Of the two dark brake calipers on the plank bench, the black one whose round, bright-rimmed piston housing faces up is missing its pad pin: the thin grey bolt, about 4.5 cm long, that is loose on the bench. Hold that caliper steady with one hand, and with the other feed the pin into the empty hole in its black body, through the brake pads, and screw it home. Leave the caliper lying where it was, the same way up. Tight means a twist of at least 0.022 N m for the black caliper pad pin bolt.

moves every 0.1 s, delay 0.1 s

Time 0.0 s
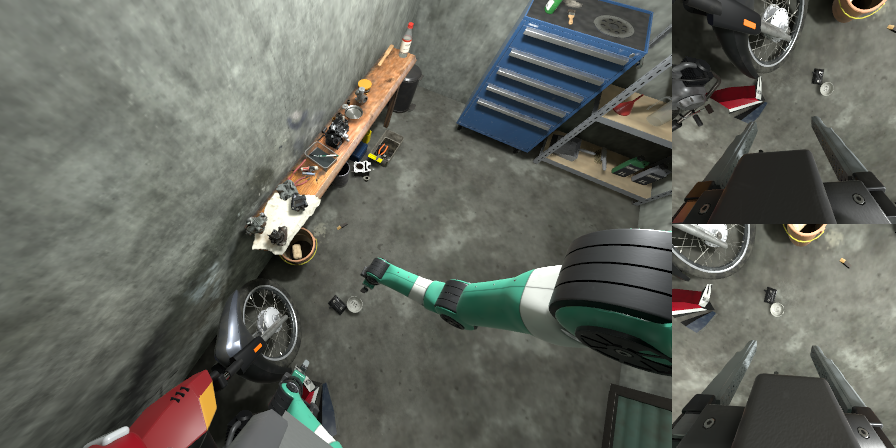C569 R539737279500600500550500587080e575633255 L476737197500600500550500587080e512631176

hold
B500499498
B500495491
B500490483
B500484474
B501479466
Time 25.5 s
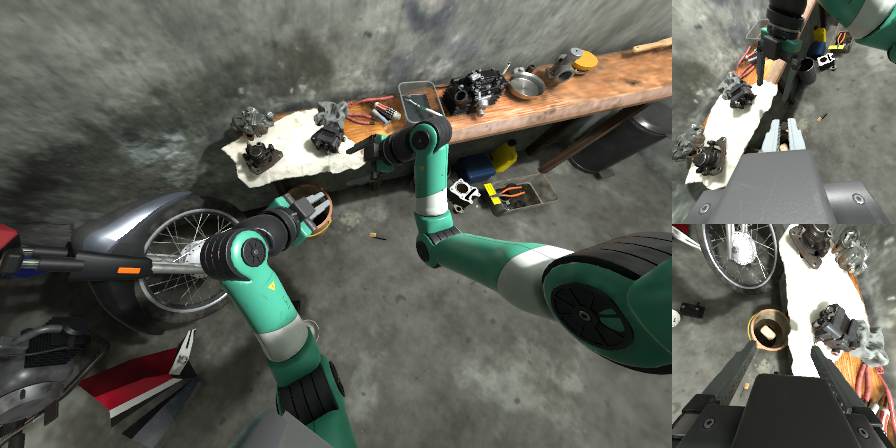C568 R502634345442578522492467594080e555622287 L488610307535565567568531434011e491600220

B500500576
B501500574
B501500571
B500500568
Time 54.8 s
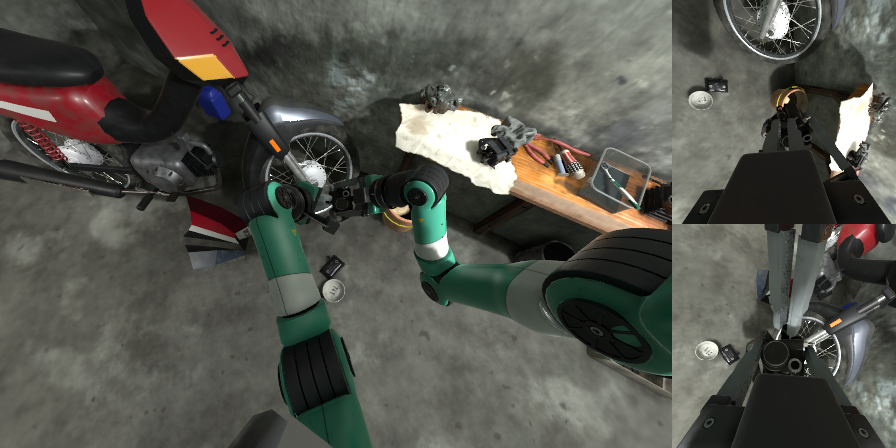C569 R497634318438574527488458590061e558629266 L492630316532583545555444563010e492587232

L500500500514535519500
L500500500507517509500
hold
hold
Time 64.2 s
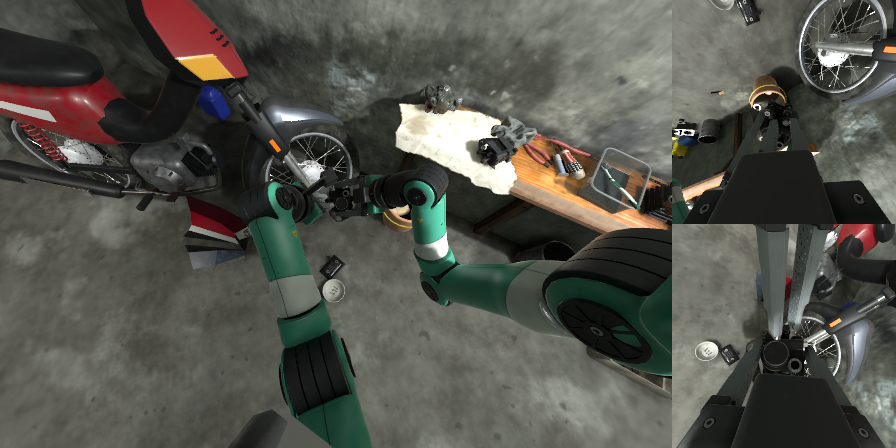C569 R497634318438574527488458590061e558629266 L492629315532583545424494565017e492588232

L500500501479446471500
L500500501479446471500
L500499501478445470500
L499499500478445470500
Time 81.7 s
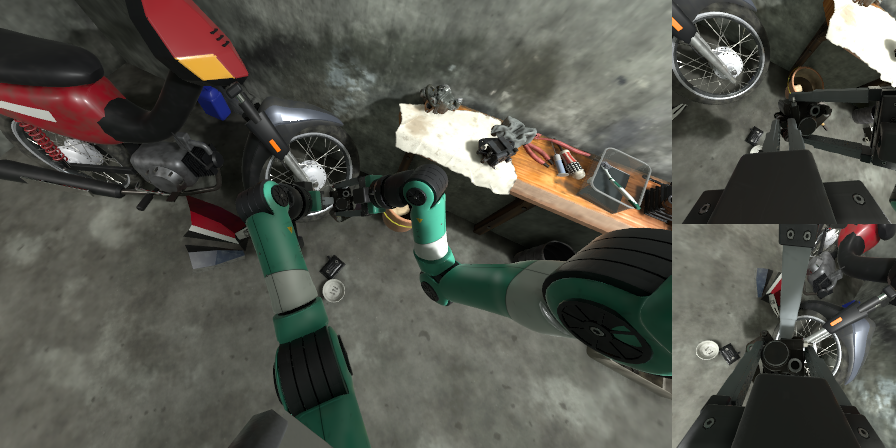C569 R498635318439575527488458590061e558629266 L492631316535582545593472478010e491585233

L499500501523553529500
L499500501523554529500
L500500500523554529500
L500500501523554529497
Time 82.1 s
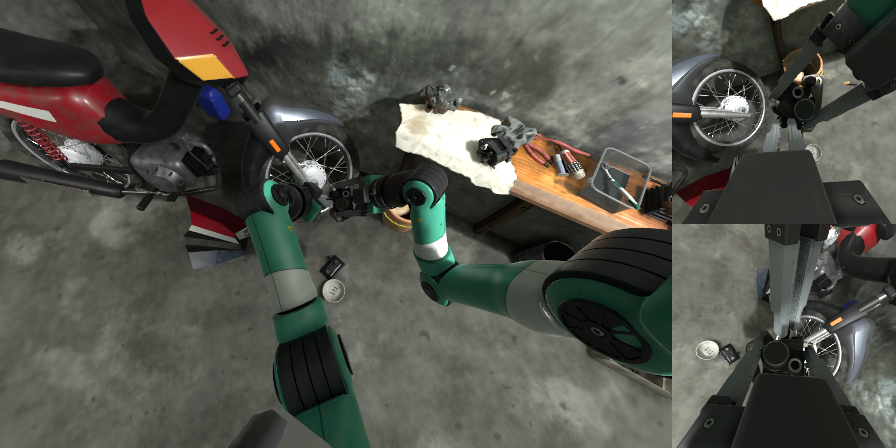C569 R498635318439575527488458590061e558629266 L492631316535583544559517421010e490584233

L500500501524554529500
L499500501524554529500
L499500501524554529500
L499500501524554529500
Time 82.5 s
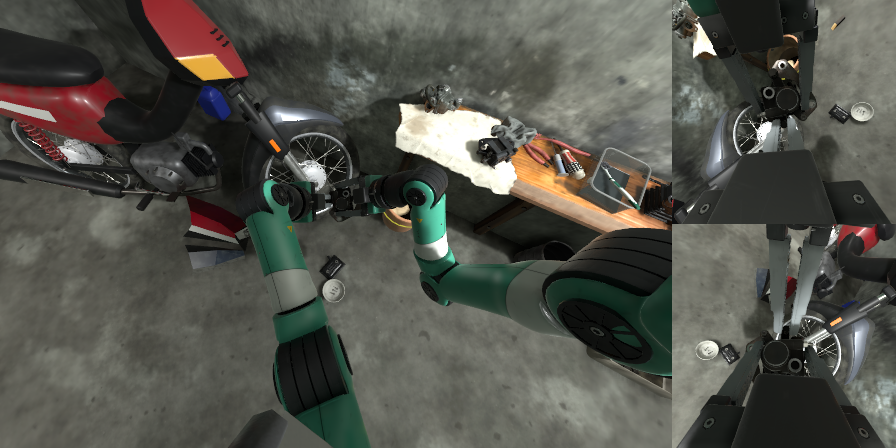C569 R498635318439574527488458590061e558629266 L492631316535582544485552416009e490585233

L499500501524554529500
L499500501524554529500
L499500501524554529500
L500500501524554529500
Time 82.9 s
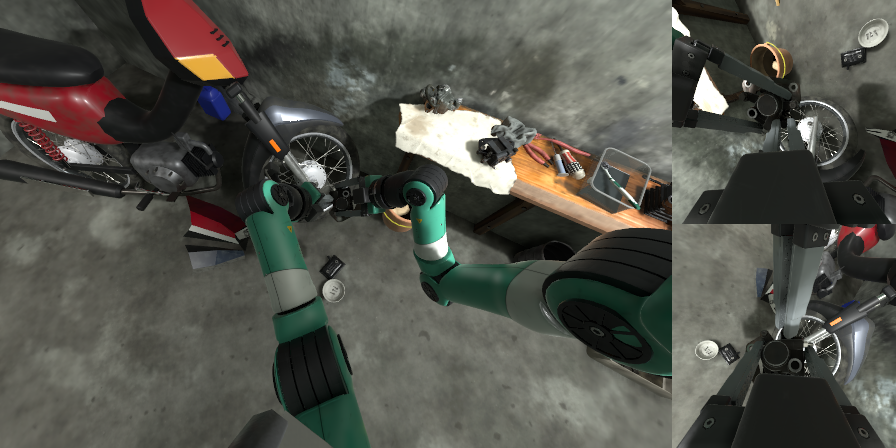C569 R498635318439575527488458590061e558629266 L492631316535582544421552466010e490585233

L500500501524554529500
L500500501524554529500
L500500501524554529500
L500500501523554529500
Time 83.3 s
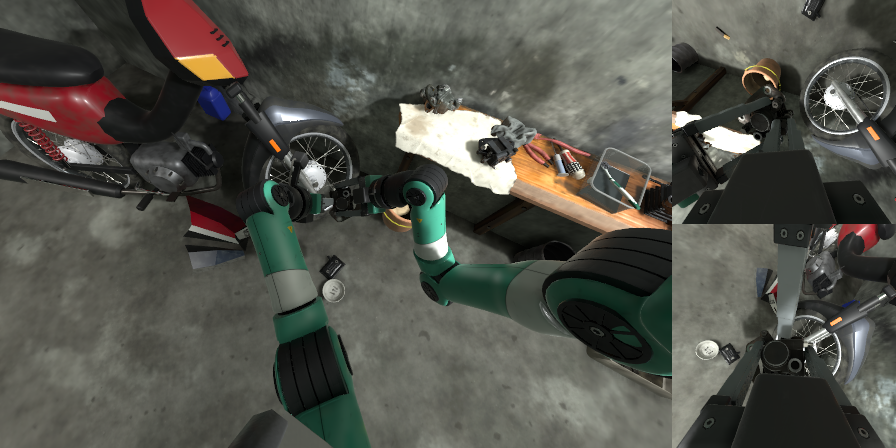C569 R498635319439575527489458590061e558629266 L492631316535582544410517539010e491585233

L500500501523554529500
L500500501523554529500
L500500501523554529500
L500500501523555529500
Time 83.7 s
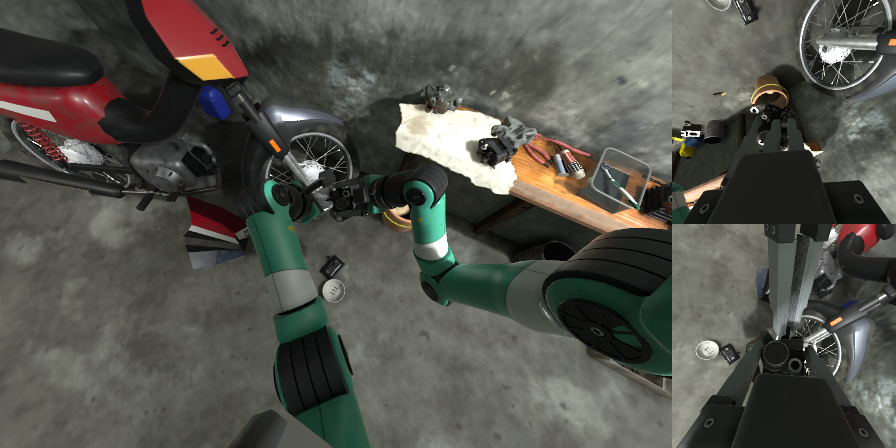C569 R498635319439575527489458590061e558629266 L492631316535583544458472586009e491585233

L500501501523555529500
L500500501524554529500
L500500501524554529500
L500500501523554529500
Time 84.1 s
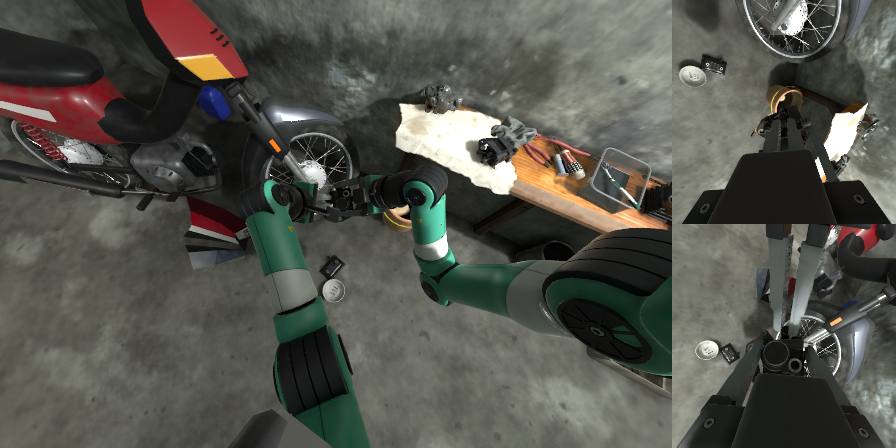C569 R498635318439575527488458590061e558629266 L492631316535582545534445576009e491585233

L500500501522551527500
L500500501515535518500
L500500501508517509500
hold
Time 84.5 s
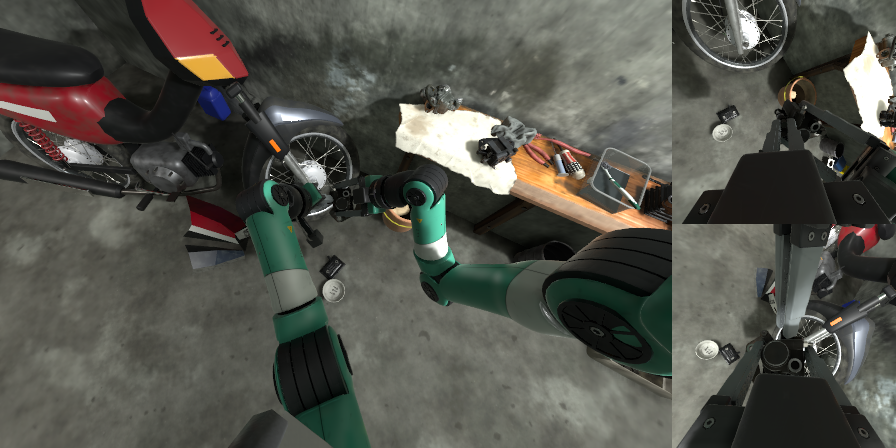C569 R498635318439575527488458590061e558629266 L492631316535582544576447538009e491585233

hold
hold
L500500501500500500508
hold
hold
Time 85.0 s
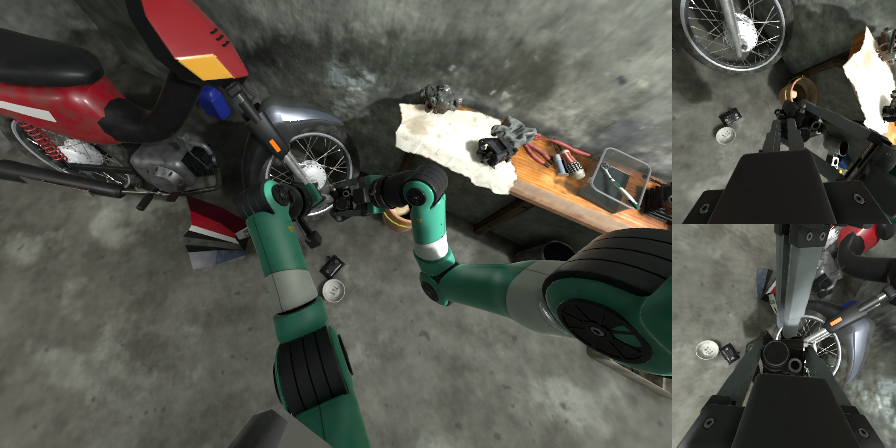C569 R498635318439575527488458590061e558629266 L492631316535583544577448537017e491585233

hold
L499500500496489494500
L499499500488471484500
L499498500481455476500
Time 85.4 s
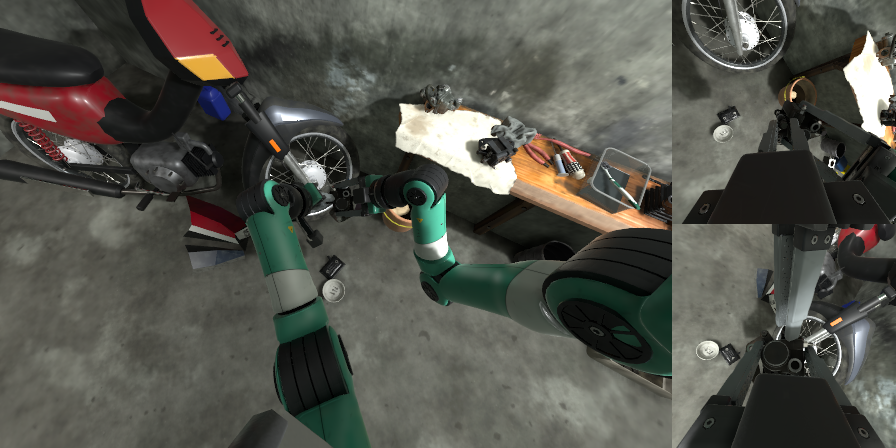C569 R498635318439575527488458590061e558629266 L492631316535582545566444550017e491585233

L500498500477448472500
L500499500476446471500
L500500500476446470500
L500500500477446470500
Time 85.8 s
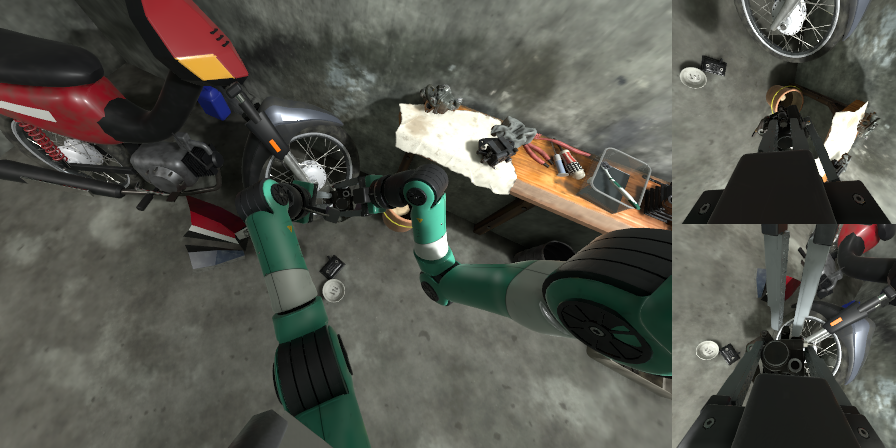C569 R498635318439575527488458590061e558629266 L492631316535583544497454589017e490584233

L500499500477446471500
L500500500477446471500
L500500501476446471500
L500500501476445471500
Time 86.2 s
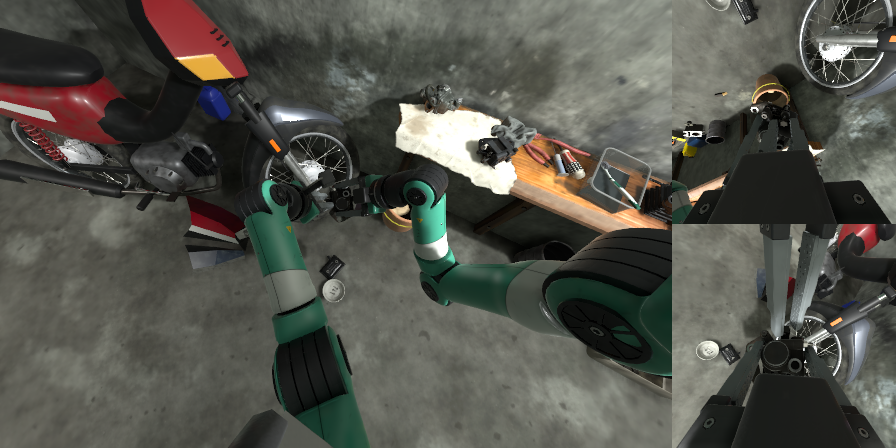C569 R498635318439575527488458590061e558629266 L492631316536582544429494570017e490585233

L499499501476445471500
L500500500477446472500
L500500500477446471500
L500500500477446471500
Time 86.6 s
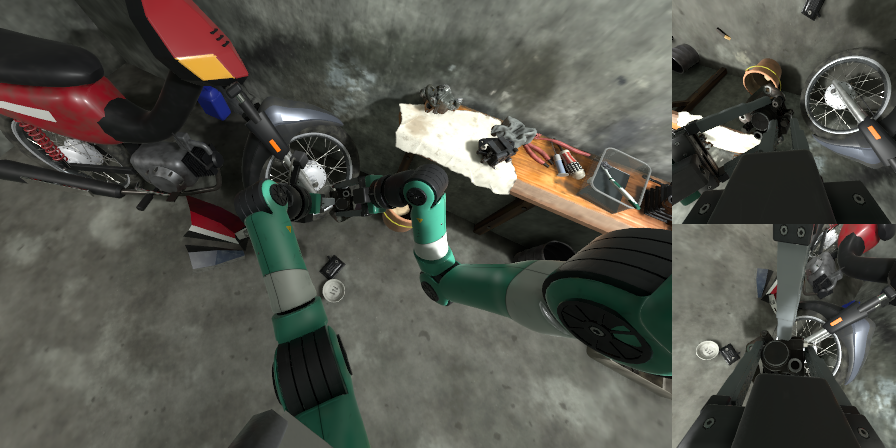C569 R498635318439575527488458590061e558629266 L492630316536582544407538504017e490585233

L500500501477446471500
L499500501476446471500
L500500501476446471500
L500499501476446471500
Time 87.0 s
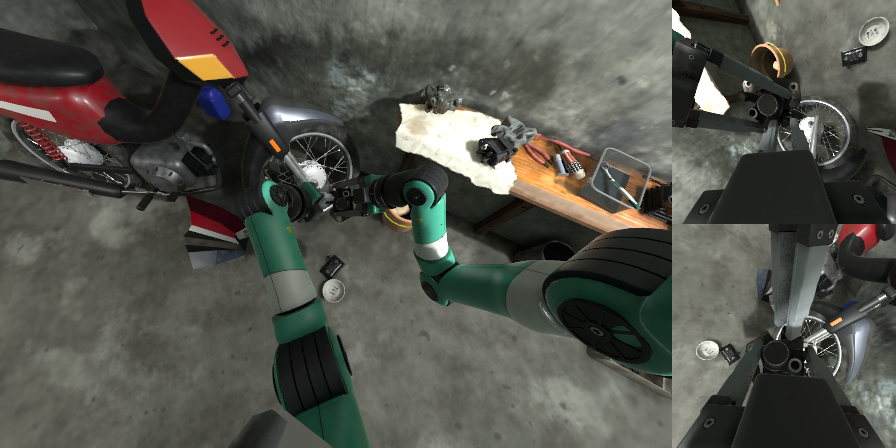C569 R498635318439575527488458590061e558629266 L492631316536582544440557443017e490585233

L500499500477446472500
L500500500477446472500
L500500500476446471500
L500501501476446470500
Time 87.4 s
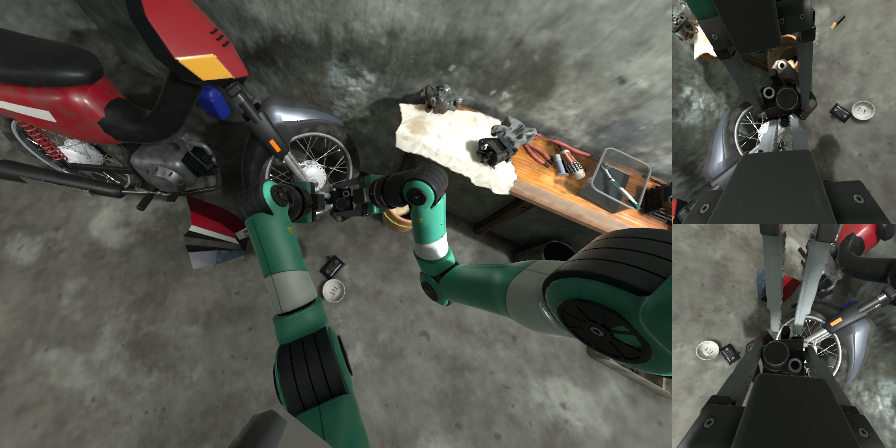C569 R498635318439575527488458590061e558629266 L492630316535582545513543411017e491585233

L499501502476446471500
L500502502476446471500
L500502502477446471500
L500502501477446471500
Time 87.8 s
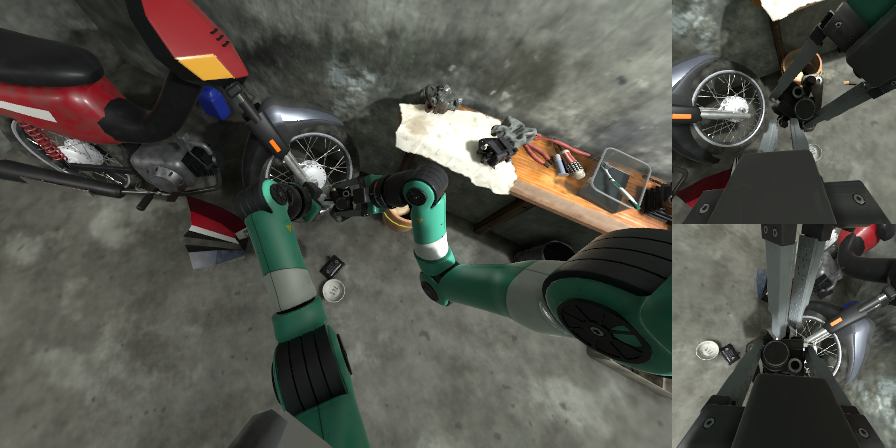C569 R498635318439575527488458590061e558629266 L492631316536582544583494444017e490584233

L500501501476446471500
L500500501481456477497
L500500501489474487500
hold
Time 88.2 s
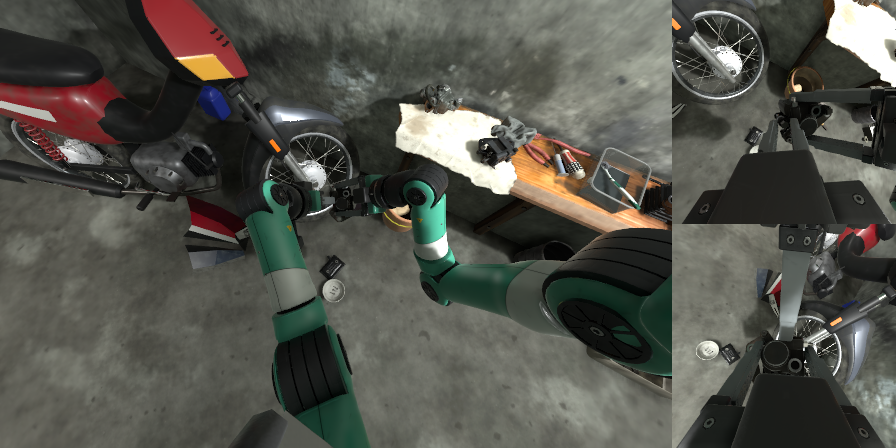C569 R498635319439575527488458590061e558629266 L492631317535582545592461500014e491585233

L500500500499498499497
hold
L500500501500500500497
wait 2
L500500501505511505500
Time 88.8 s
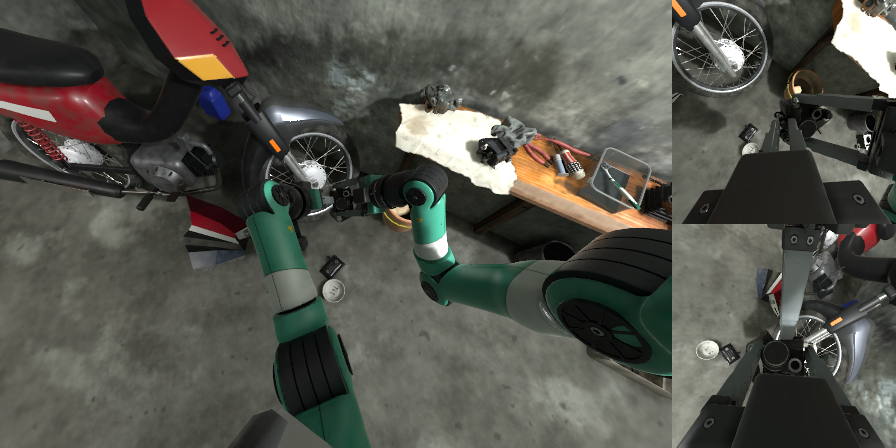C569 R498635318439575527488458590061e558629266 L492631316535582544591460502012e491585233

L500500501512529515500
L500500501519545524500
L500500501523552528500
L500501500524554529500
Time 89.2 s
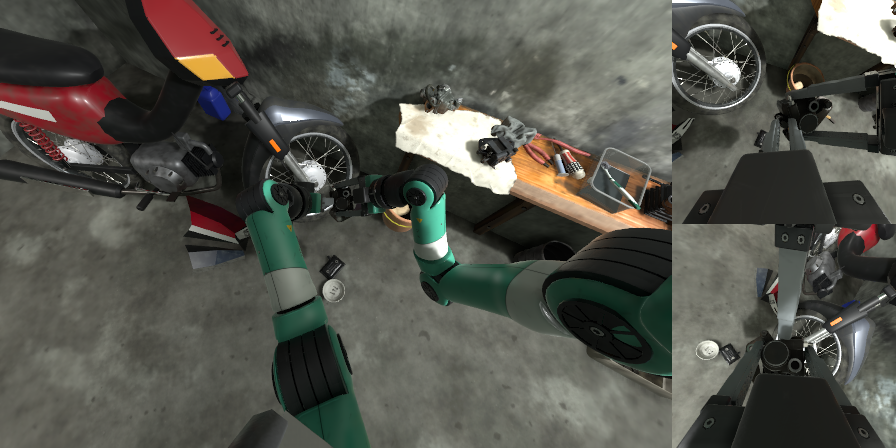C569 R498635319439575527489458590061e558629266 L492631317536582544590481462012e490584233

L500501500524554529500
L500501501524554529500
L500500501523554529497
L500500501523554529500
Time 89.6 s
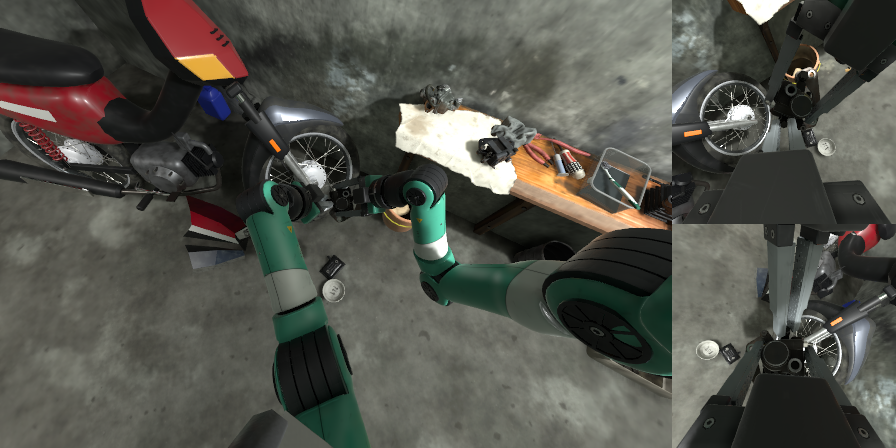C569 R498635318439575527488458590061e558629266 L492631316536582544543528414010e490584233

L500500501524554529500
L500500501524554529500
L500500501524554529500
L499500501524554529500
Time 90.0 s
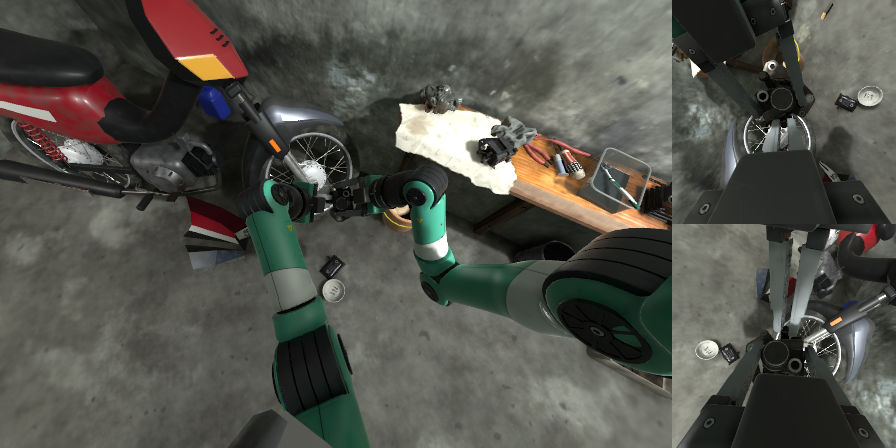C569 R498635318439575527488458590061e558629266 L492631316536583544467555423010e491584233

L500500501524554528500
L500501501524554528500
L500501501524554529500
L500500501524554529500
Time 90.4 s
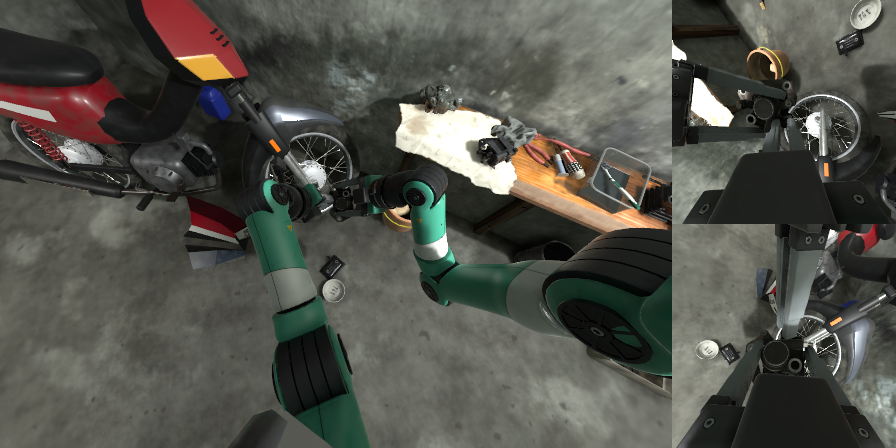C569 R498635318439575527488458590061e558629266 L492631316536582544413547483010e490584233

L500500501524554529500
L500500501524554528500
L500501501524554528500
L500501501524554529500
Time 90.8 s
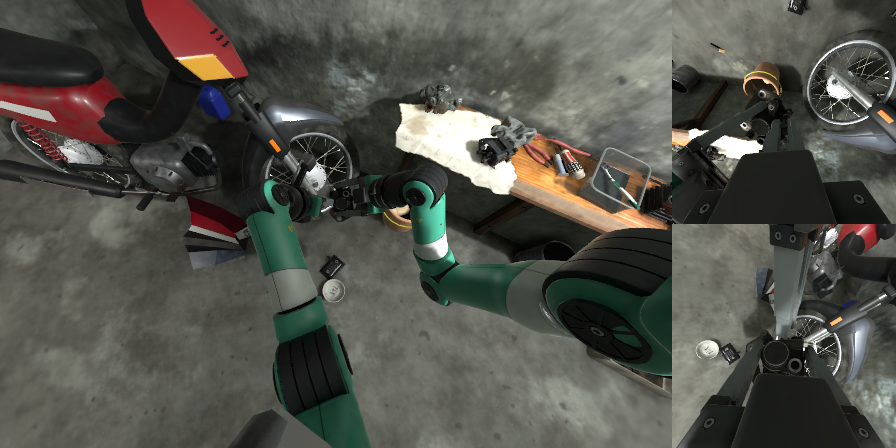C569 R498635319439575527489458590061e558629266 L492631316536582544416507554010e490584233

L500501501524554529500
L500501501523554529500
L500500501523554529500
L500500501523554529500
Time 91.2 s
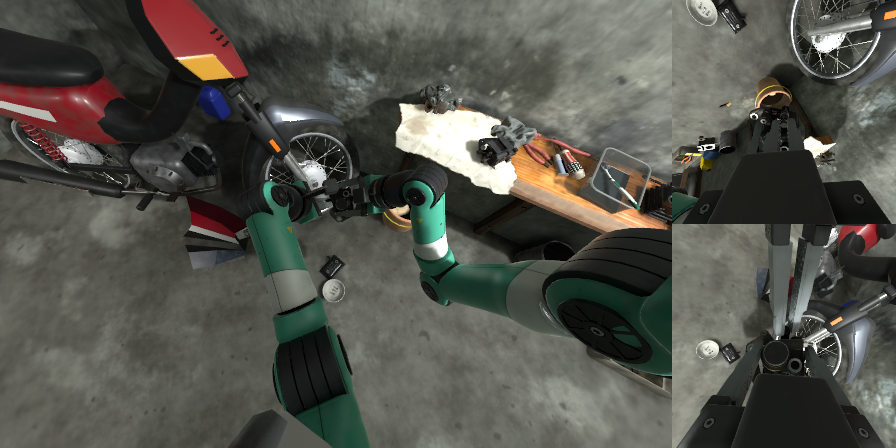C569 R498635319439575527489458590061e558629266 L492631316536582544475463589009e490584233

L500500501524554529500
L500500501524554529500
L500500501524554529500
L500500501519544524500
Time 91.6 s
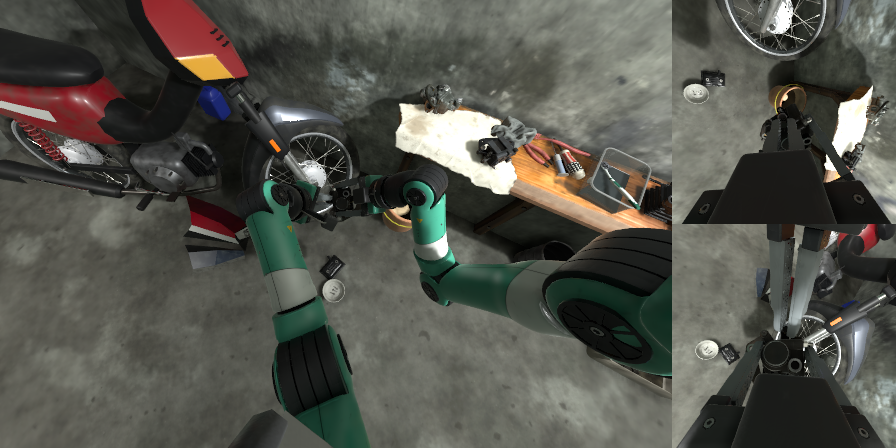C569 R498635318439575527488458590061e558629266 L492631316536582544550443565010e490584233

L500500501511526514500
hold
hold
hold
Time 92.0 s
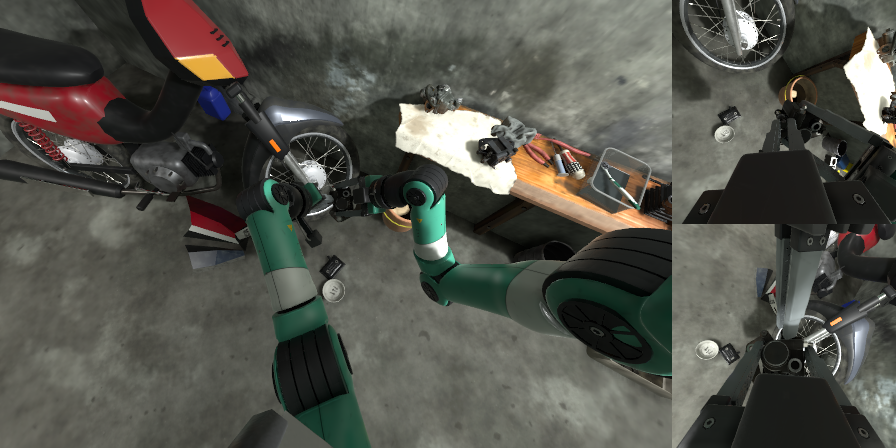C569 R498635318439575527488458590061e558629266 L492631316535583544576447538010e490584233

L500501501501500500507
hold
hold
hold
L500500501499496498500
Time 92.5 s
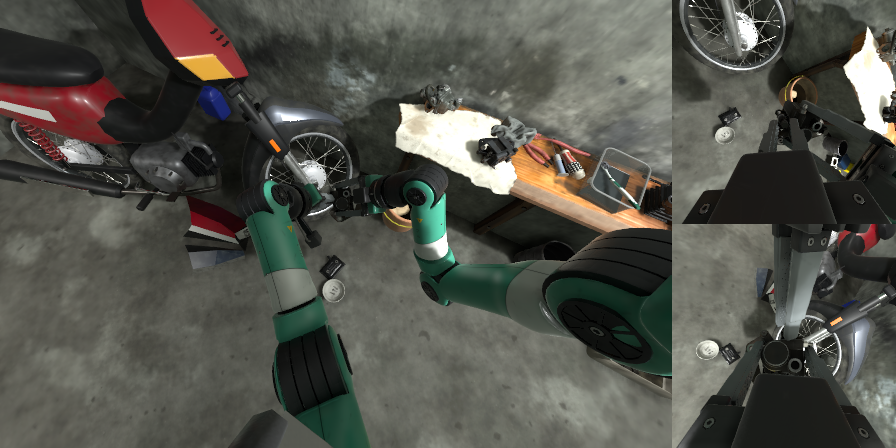C569 R498635319439575527489458590061e558629266 L492632316535582544576447537017e490584233

L500499500492480489500
L500498500484462479500
L500498500478450473500
L500498500477447471500
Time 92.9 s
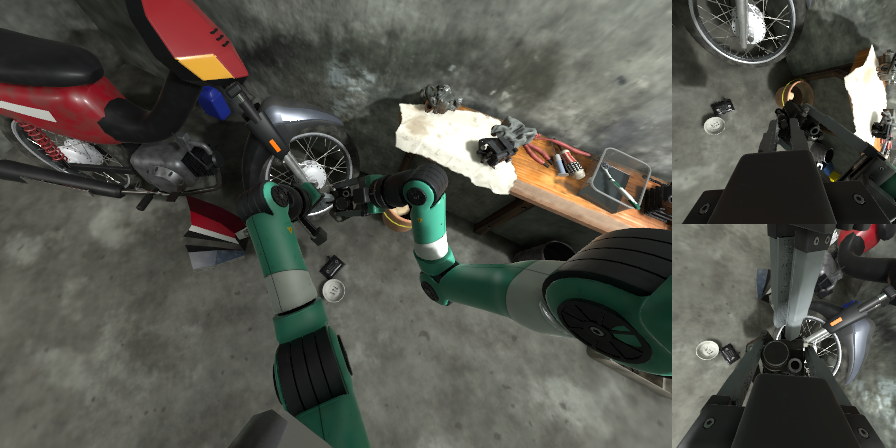C569 R498635318439575527488458590061e558629266 L492631316536582545551443564017e490585233

L500498500477446471500
L500499500477446471500
L499500500476446470500
L500500500476446470500
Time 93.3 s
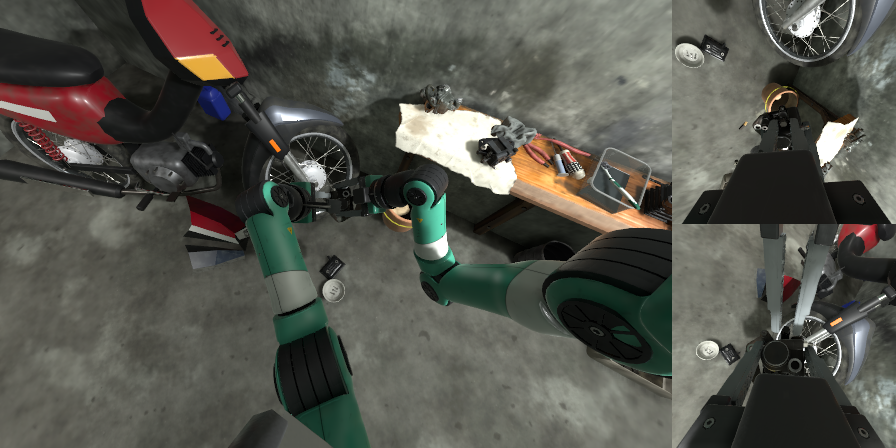C569 R498635318439575527488458590061e558629266 L492631316535582545477461589017e490585233

L499500501477446471500
L500500501477446471500
L500500500477446471500
L500499500476446470500
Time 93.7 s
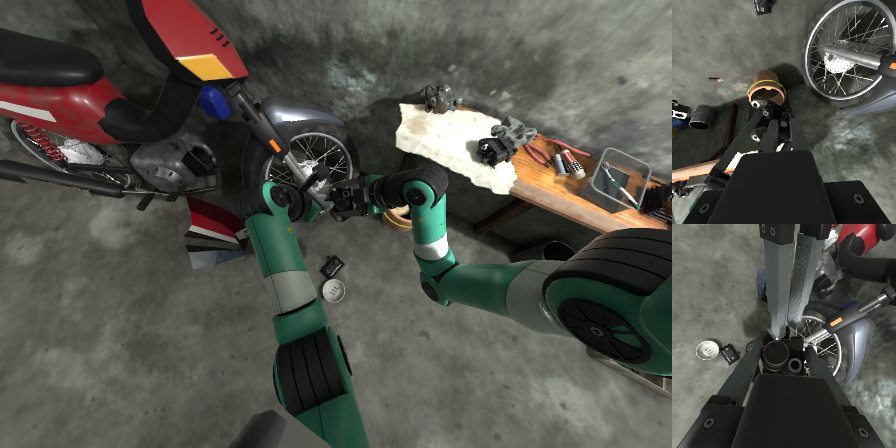C569 R498635318439575527488458590061e558629266 L492631316536582545417506556017e491586232

L499500501476446471500
L499500501476446471500
L500500501477446471500
L500499500477446471500
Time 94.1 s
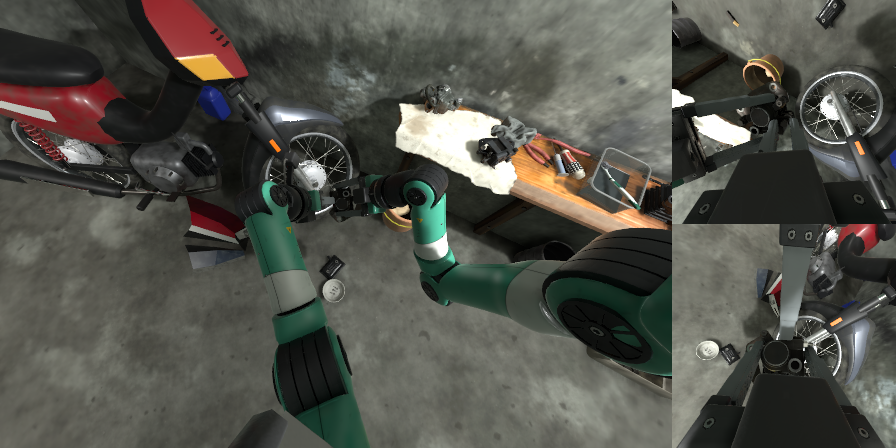C569 R498635318439575527488458590061e558629266 L492631316536582545413546485017e490585233

L500500500477446471500
L500500500476446471500
L500500501476446470500
L500500501476447470500
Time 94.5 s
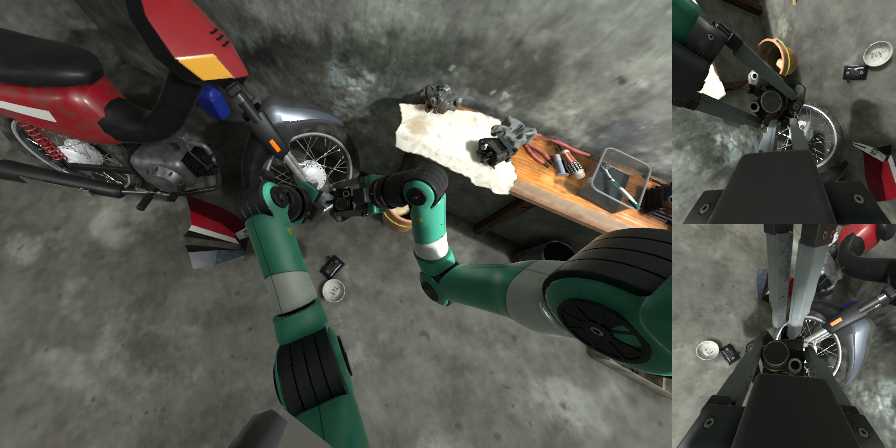C569 R498635318439575527488458590061e558629266 L492631316536582545466556424017e490585233

L500500501477446471500
L500500501476446471500
L500500501476446471500
L500501501476446471500
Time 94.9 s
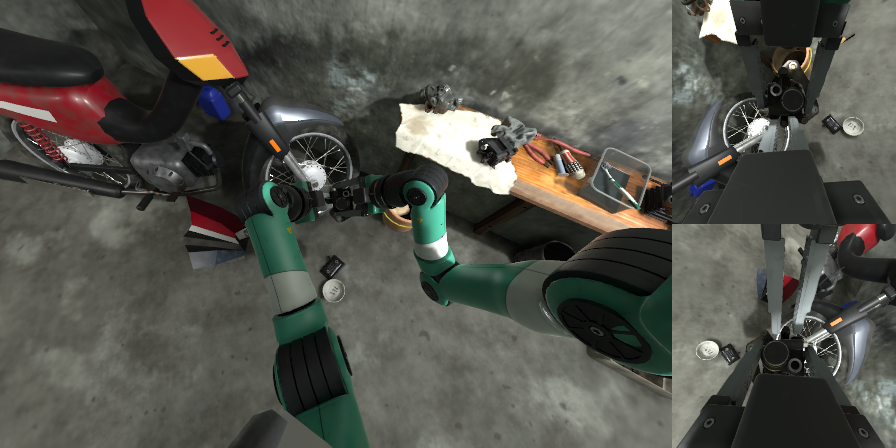C569 R498635318439575527488458590061e558629266 L492631316536582545542528414017e490585233

L500502502477446471500
L500502502477446471500
L500502501477447470500
L500501501478450472497
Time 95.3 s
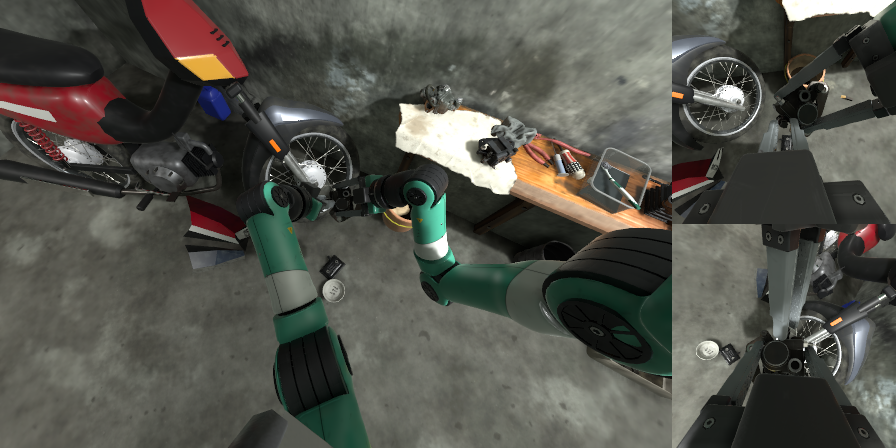C569 R498635318439575527488458590061e558629266 L492632316536582545590482461017e490585233

L500500501484465481500
L500500501492483491500
L500500501498495498497
hold
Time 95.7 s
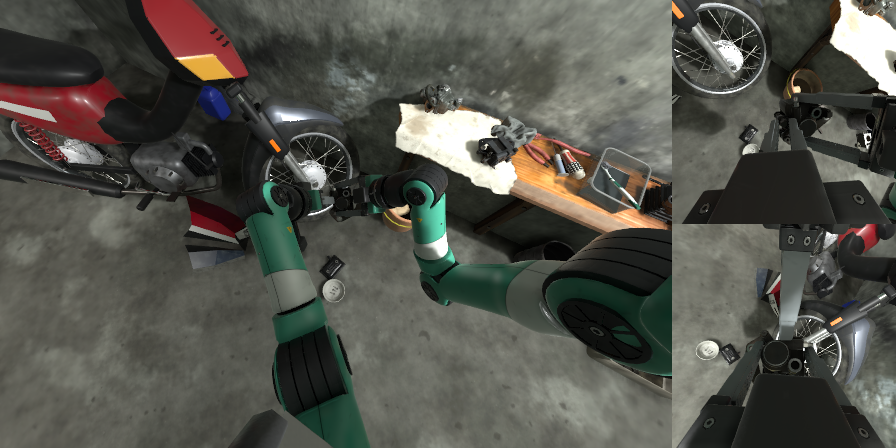C569 R498635319439575527489458590061e558629266 L492632317536582545591459502012e490585233

L500500501500500500497
hold
hold
L500500501502504502500
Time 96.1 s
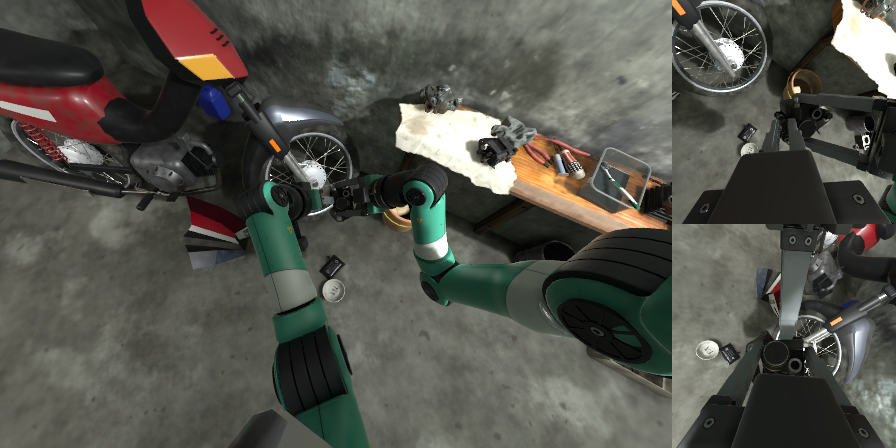C569 R498635319439575527489458590061e558629266 L492632316536582545591459503011e490585233

L500500501509520511500
L500500501517538520500
L500500501522549527500
L500500501524553529500
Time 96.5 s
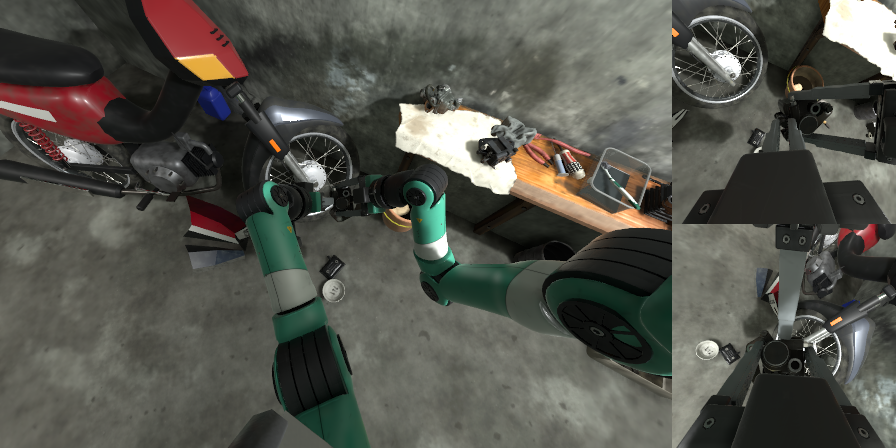C569 R498635319439575527489458590061e558629266 L492632316536582544592475471011e490584233

L500501501524554530500
L500501501524555530500
L500501501524555530500
L500500501524554529500
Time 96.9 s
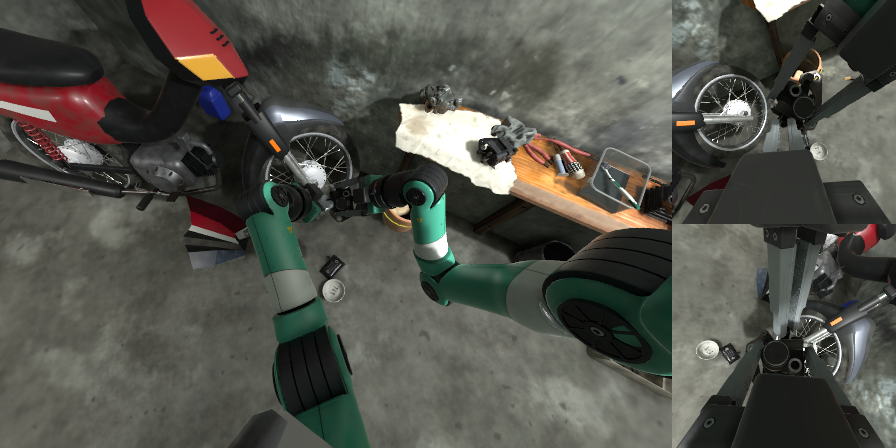C569 R498635318439575527488458590061e558629266 L492632317536582545552522418010e490584233

L500500501524554529500
L500500501524554529500
L500500501524554529500
L500500501524554529500
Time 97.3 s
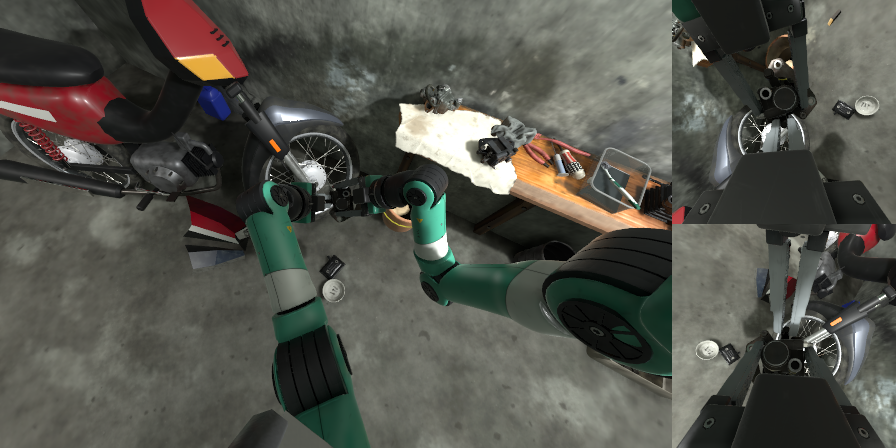C569 R498635318439575527488458590061e558629266 L492632317536582544477554419010e490584233

L500500501524553529500
L500500501524554529500
L500501500524554529500
L500501501524554529500
